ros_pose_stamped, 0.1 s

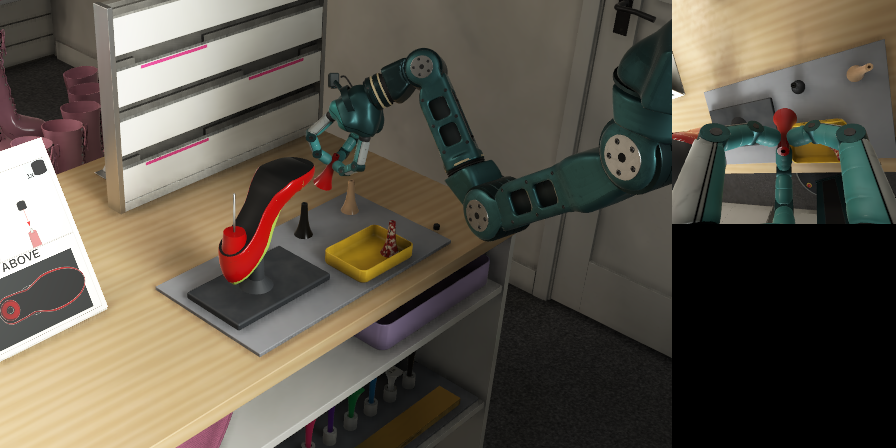R 624 -179 1081, 34 10 -93, -81 -47 -35, 9, tips 0 -13 136, 11 6 136, -11 6 136. Base. Camera -67 1321 1955, 35 -78 -52, -90 -44 5
pose: {position: {x: 0.6239, y: -0.1788, z: 1.0809}, orientation: {x: -0.847, y: 0.499, z: -0.124, w: 0.133}}
gripper: {position: 0.0088}
thumb: {thumb_x: 0.0000, thumb_y: -0.0130, thumb_z: 0.1357}
index: {index_x: 0.0111, index_y: 0.0064, index_z: 0.1360}
middle: {middle_x: -0.0106, middle_y: 0.0061, middle_z: 0.1357}
base: {forward: 0.0000, left: 0.0000, turn_left: 0.000}

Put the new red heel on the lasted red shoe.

pose: {position: {x: 0.6171, y: -0.1755, z: 1.1287}, orientation: {x: -0.861, y: 0.458, z: -0.185, w: 0.119}}
gripper: {position: 0.0000}
thumb: {thumb_x: 0.0000, thumb_y: -0.0098, thumb_z: 0.1340}
index: {index_x: 0.0053, index_y: 0.0025, index_z: 0.1319}
middle: {middle_x: -0.0056, middle_y: 0.0031, middle_z: 0.1318}
